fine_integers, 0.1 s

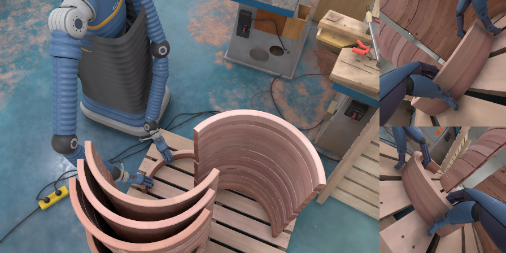R 416 -522 35, 34 10 -94, 90 25 35, 53, tips 15 7 144, 23 76 142, 6 74 142, -11 75 138. L 470 -324 36, 47 -22 -86, -66 56 -50, 56, tips 15 -5 143, 23 -77 142, 6 -75 142, -11 -79 138. Camera 969 -1100 2172, -19 43 -88, 92 38 -1
41571,-52157,3524,17551,23042,4193,5336,1523,696,14410,2282,7627,14241,572,7437,14227,-1051,7492,13795,46971,-32404,3584,-11888,24680,-5869,5596,1503,-510,14350,2344,-7700,14197,582,-7512,14214,-1066,-7941,13764

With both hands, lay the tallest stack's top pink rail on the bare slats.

41602,-52192,4503,17556,23030,4196,6966,1523,-204,14210,2282,8627,14241,572,8537,14227,-1051,8592,13695,46975,-32343,4573,-11891,24668,-5863,7082,1503,490,14150,2344,-8500,14197,582,-8512,14214,-1066,-9041,13764
